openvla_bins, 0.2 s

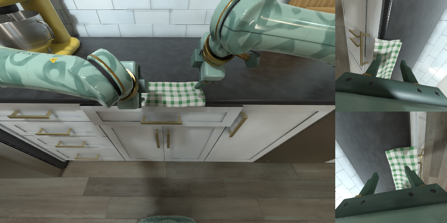R 99 -122 412, -9 10 99, 0 99 -10, 72. L -89 -73 413, 8 -10 99, -1 -99 -10, 52. Base. Head 0 50. Camera 504, 0 -64 -77

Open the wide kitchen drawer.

128 128 128 128 128 128 168 132 141 130 152 127 127 115 128 128 128 128 128
